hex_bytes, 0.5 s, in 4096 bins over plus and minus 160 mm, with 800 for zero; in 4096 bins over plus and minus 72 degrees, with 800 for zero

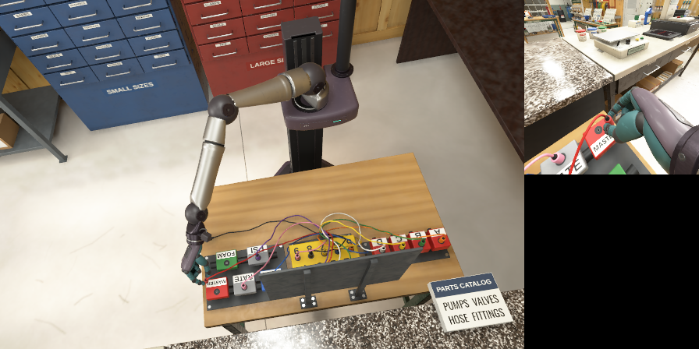R -341 1239 323, 39 80 -45, -75 -1 -67, 4, tips 14 33 124, 16 60 125, 7 45 65, -10 42 57, -22 41 52. Base. Camera 1408, -10 86 50, 99 12 0

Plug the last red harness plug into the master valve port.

7AF7EE98A7DE831817FFF8108048057FF80180C80080080080180180E800800800800800800
